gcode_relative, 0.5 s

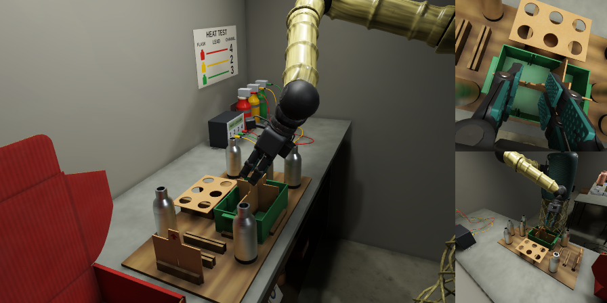R 732 -82 180, 46 -22 -86, -42 -91 0, 33. Camera 736 672 555, 7 -92 -39, -100 -5 -6

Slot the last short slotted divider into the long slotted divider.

G91 G1 X70.8 Y96.3 Z1.6 A-0.4 B-1.3 C0.2 S40.3
